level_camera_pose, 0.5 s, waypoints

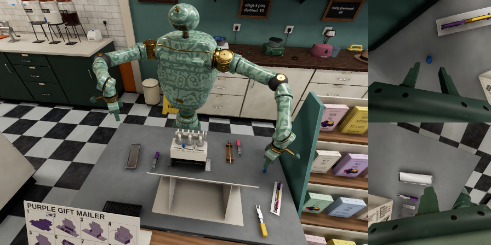R -358 613 737, 1 100 0, -39 0 92, 0. L 457 779 565, -1 100 0, -80 0 -61, 43. Base. Camera 858, 0 66 76, 100 -1 0
R411653434501600500461500592000 L614695391499600500420500439043 B500500500

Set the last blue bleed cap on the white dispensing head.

L615708392499600500421500439043
